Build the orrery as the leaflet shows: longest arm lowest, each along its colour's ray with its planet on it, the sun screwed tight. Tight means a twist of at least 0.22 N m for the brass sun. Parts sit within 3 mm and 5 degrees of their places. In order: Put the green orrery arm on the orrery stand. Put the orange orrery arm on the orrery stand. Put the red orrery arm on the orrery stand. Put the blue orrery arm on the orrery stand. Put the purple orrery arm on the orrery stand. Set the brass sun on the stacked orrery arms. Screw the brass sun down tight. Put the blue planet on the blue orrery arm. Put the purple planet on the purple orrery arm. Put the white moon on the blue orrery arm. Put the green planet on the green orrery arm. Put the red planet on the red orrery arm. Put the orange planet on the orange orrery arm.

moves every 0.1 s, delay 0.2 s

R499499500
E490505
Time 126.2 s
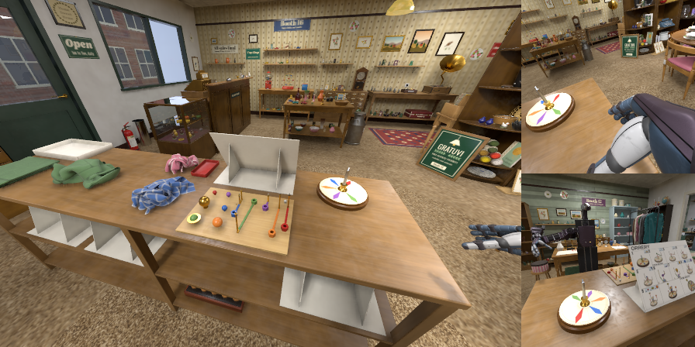C532 R616581312450566556582514555081t513490603i518589604m503590605r489590602l476588586e614576212 E523532

E465516
E432532
E404545
E392550
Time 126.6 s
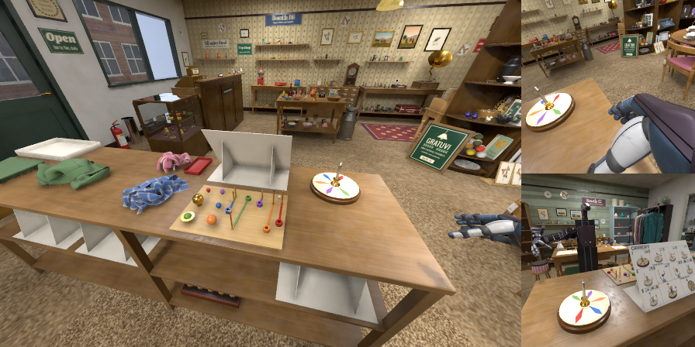C535 R606580325444566551575515564081t513490603i518589604m503590605r489590602l476588586e615575225 E516535

E403545
E433531
hold
hold
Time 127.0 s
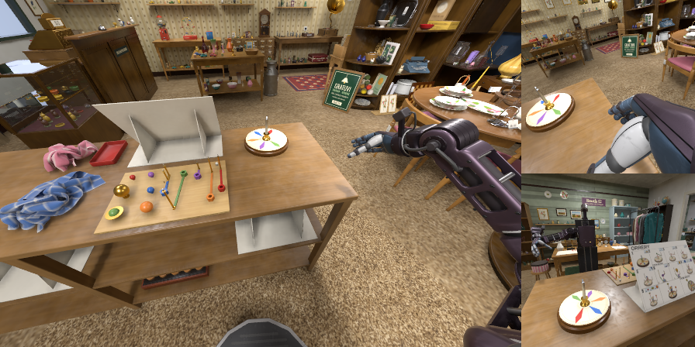C546 R556576362428566523542515590081t513490603i518589604m503590605r489590602l476588586e605571275 E492546

hold
hold
hold
hold
hold
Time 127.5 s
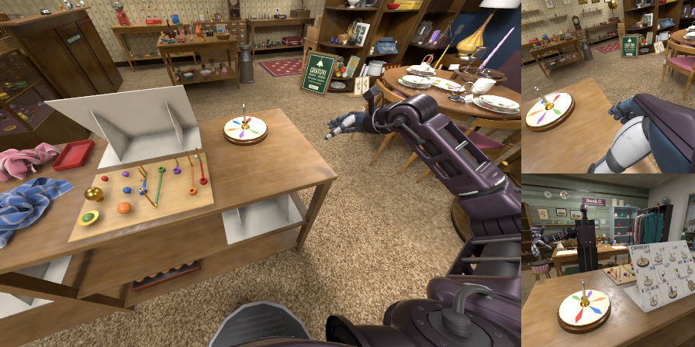C547 R552575364428566521539515591081t513490603i518589604m503590605r489590602l476588586e604570278 E490547

R497500499500500501500
R492499499499500505500
R484497499497500510500e498501503
R476494500495500517500e497500505
R468490499492500524500e495501508
R461487498489500530500e494502509
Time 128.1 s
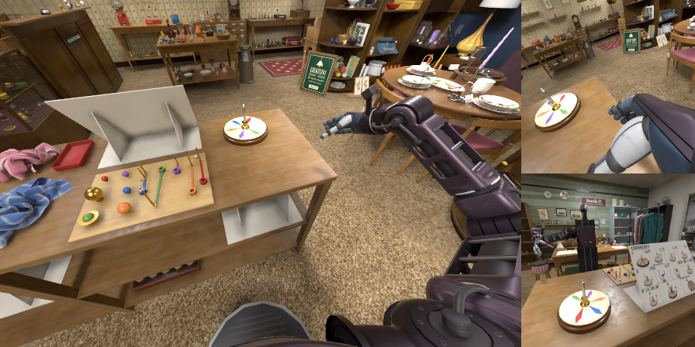C547 R546574364419556518537524590081t513490603i518589604m503590605r489590602l476588586e603571279 E490547

R456482498485500536500e492502512
R452477497480501541500e490502514
R451473497474501545500e488502516
R452469498468500548500e487500517
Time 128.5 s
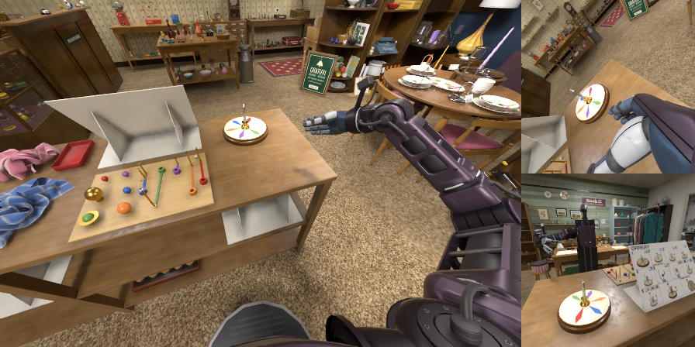C547 R528566363402514512517556581081t513490603i518589604m503590605r489590602l476588586e600572284 E490547

R454467500461500551500e485498519
R457466503454499551500e483496521
R460468507448498551500e482495521
R463473512442498550500e480493522
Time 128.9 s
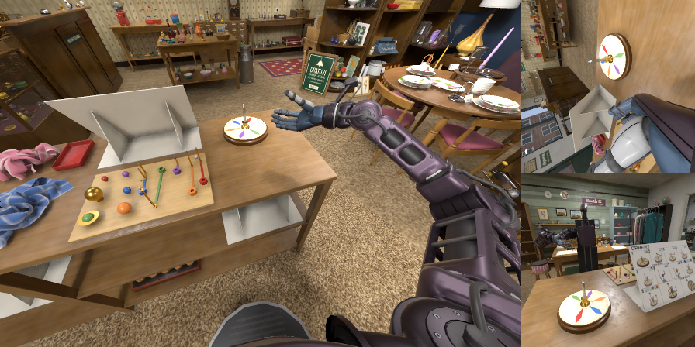C547 R510551363414454522465585540081t513490603i518589604m503590605r489590602l476588586e594571292 E490547

R464480515436497548500e479489522
R465490518433497545500e479485521
R466500519430497542500
R466510518428499539500
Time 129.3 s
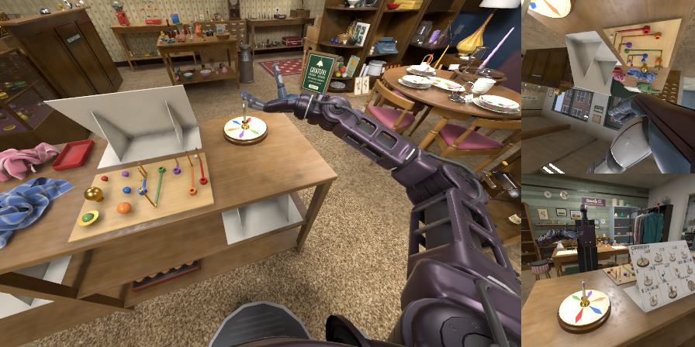C547 R497542372452447570414544474081t513490603i518589604m503590605r489590602l476588586e585566302 E490547

R466519515427502537500
R468527511427505534500
R471534507428510531500e477473514
R477537502432515527500
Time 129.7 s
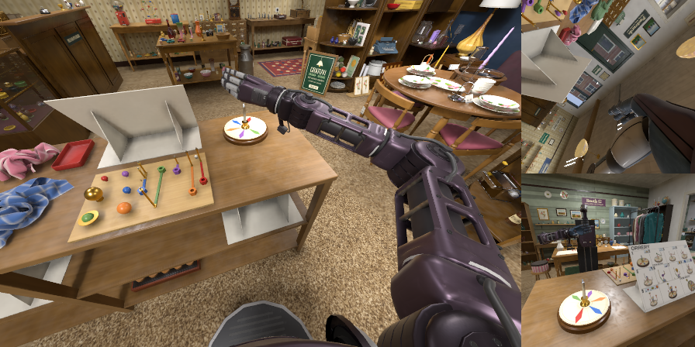C547 R482553380466527590414452481081t513490603i518589604m503590605r489590602l476588586e575559309 E490547

R483538498435520525500
R490538494440525521500
R497536492446529517500
R503533490451532514500
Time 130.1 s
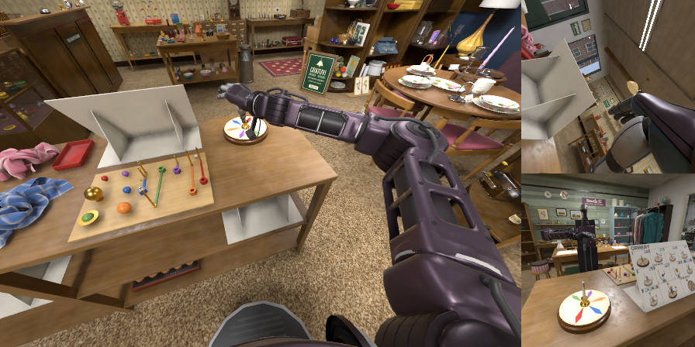C547 R477569379468577554437439549081t513490603i518589604m503590605r489590602l476588586e566552314 E490547

R509528489459534511500
R514523488465535508500
R516518488471535505500
R518514489476533503500
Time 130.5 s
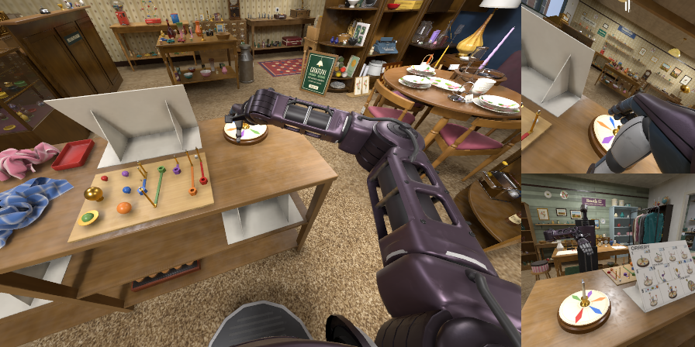C547 R480582373468594514483479596081t513490603i518589604m503590605r489590602l476588586e560555315 E490547

R517511490481529502500
R517508491485526501500
R514504492490521500500
R510502494493516499500e493418492
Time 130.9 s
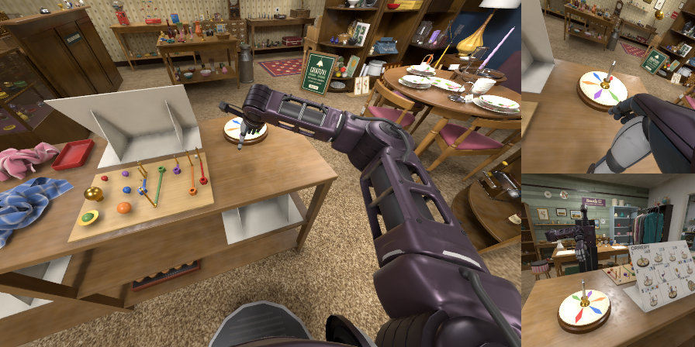C547 R487588369466594500526509596081t513490603i518589604m503590605r489590602l476588586e557555316 E490547

R507500496496511499500e480389483
R509497499
R511496502499506500500
hold
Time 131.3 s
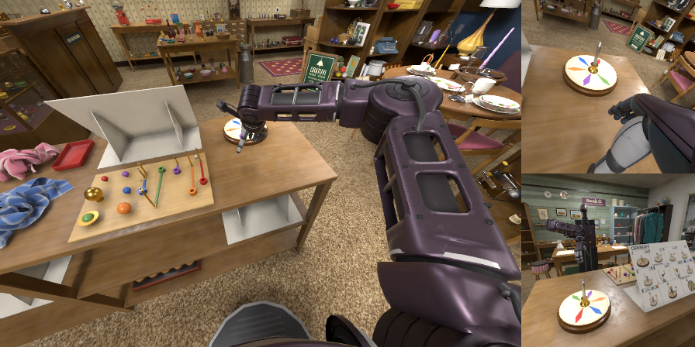C547 R490588367467594500542515590081t513490603i518589604m503590605r489590602l476588586e552528313 E490547

R501501500499500499500
hold
Rm500499500
Ri498500500m500487500r500493501l500499501
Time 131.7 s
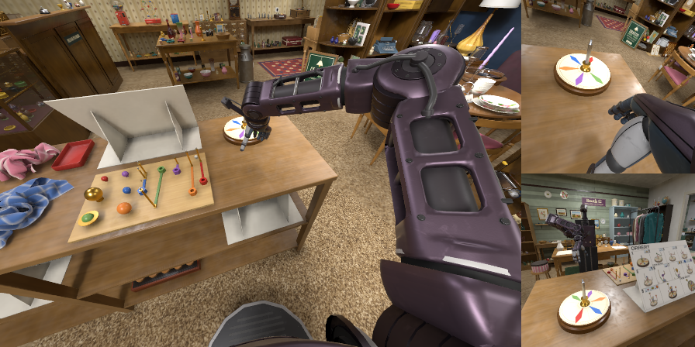C547 R491588367467594499542516589081t513490603i518589604m503590605r489590602l476588586e551526312 E490547

Ri497500500m500460488r500468497l501483506
R499500499i496500500m501453471r501447476l505456499
Ri497500500m502464460r502454458l506447476
Rm502485469r501476461l504465460
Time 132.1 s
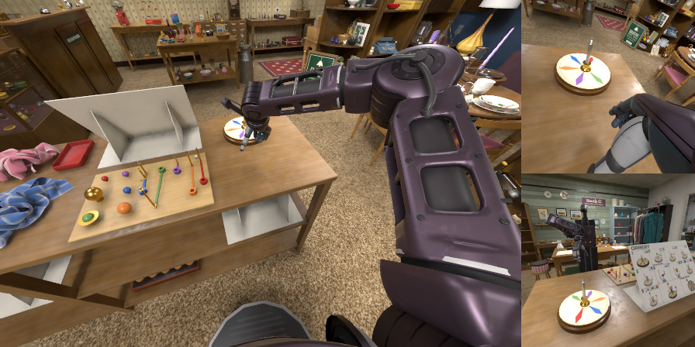C547 R491589367467594499542516589065t513490603i514589604m504545586r491545590l480556590e551526312 E490547

Ri499500500r501495478
Rr500500491l500500485
Rr500500496l501500498
R497501499t500511501i500488501r500501497l500500498
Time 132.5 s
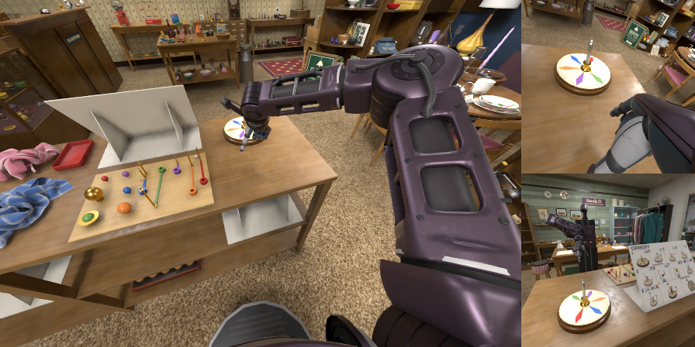C547 R491588367467594499542516589061t513489603i513589604m505537563r491533558l482533552e551526312 E490547

R494505501
R489516503t500514501i500487501
R485530504t500512500i500488500
R485534504500500499500t500512500i500487500
